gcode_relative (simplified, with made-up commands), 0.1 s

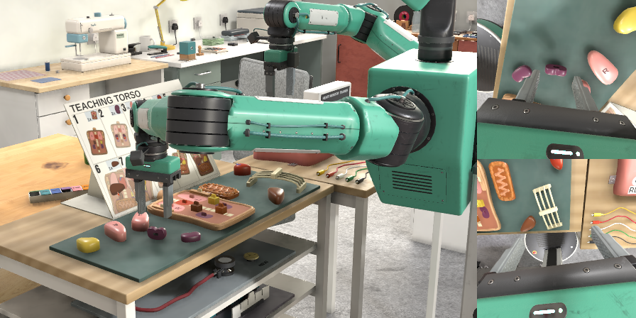R 480 -141 1035, 0 0 -100, 0 -100 0, 110. L 555 339 860, -1 1 -100, 100 9 -1, 54. Camera -296 1529 1411, 46 -84 -29, -88 -47 0

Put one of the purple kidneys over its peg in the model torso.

T2 G91 G1 X0.4 Y-2.3 Z-1.4 A1.7 B0.5 C-0.2 S60.0
